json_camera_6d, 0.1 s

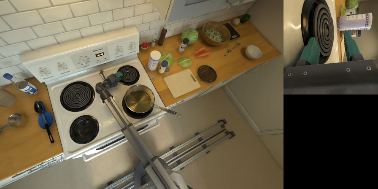R -179 -144 1004, 64 -54 55, 28 -49 -82, 53. Base. Camera 937, 11 -37 -92
{"arm": {"position": [-0.179, -0.144, 1.004], "rotation": [-0.717, -0.678, 0.160, 0.284, -0.494, -0.822], "gripper": 0.053}, "base": [0.000, 0.000, 0.000]}

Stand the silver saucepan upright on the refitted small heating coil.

{"arm": {"position": [-0.179, -0.144, 1.003], "rotation": [-0.718, -0.678, 0.159, 0.284, -0.493, -0.822], "gripper": 0.053}, "base": [0.000, 0.000, 0.000]}
